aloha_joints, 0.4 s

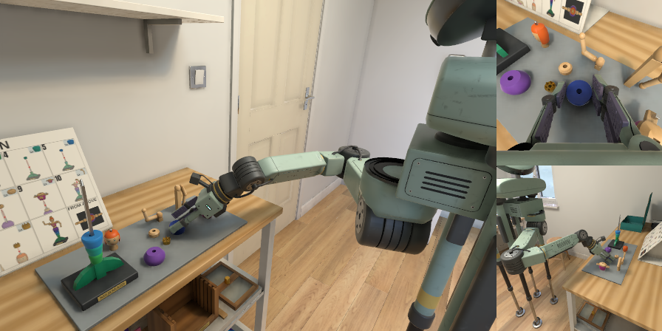R joints 71 86 -89 136 -125 54 45, 724 75 40, 66 38 -64, 50 -87 0, 44. Torso joints 602. Base. Camera 214 548 498, 48 -79 -39, -84 -54 5
[1.239, 1.503, -1.549, 2.373, -2.175, 0.949, 0.782, 0.37, 0.602, 0.000, 0.000, 0.000]

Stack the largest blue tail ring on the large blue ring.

[1.196, 1.590, -1.436, 2.374, -2.059, 0.991, 0.821, 0.30, 0.599, 0.000, 0.000, 0.000]
